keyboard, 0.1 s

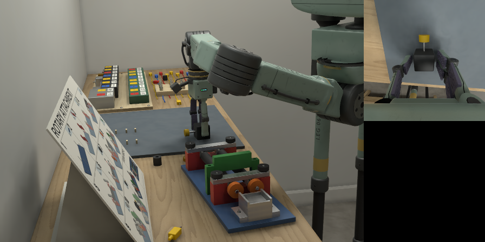R 36 441 1405, 0 100 0, -23 0 97, 58. Base. Camera 483, -1 29 96, 100 5 0

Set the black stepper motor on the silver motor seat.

> q1 x25
